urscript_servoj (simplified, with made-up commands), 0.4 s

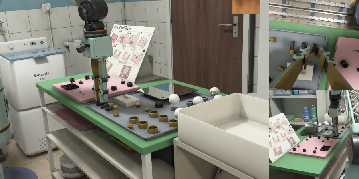R joints 63 40 98 0 42 -62, 394 -711 45, 0 0 -100, 1 100 0, 28. Torso joints 51. Base. Camera -164 -1891 430, 50 82 -27, 84 -53 -7
servoj([1.0966, 0.7017, 1.7152, -0.0013, 0.7263, -1.0810])
rq_move(214)
set_torso([0.051])
set_base([0.000, 0.000, 0.0000])

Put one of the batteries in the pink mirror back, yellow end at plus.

servoj([1.0966, 0.7148, 1.7209, -0.0012, 0.7071, -1.0884])
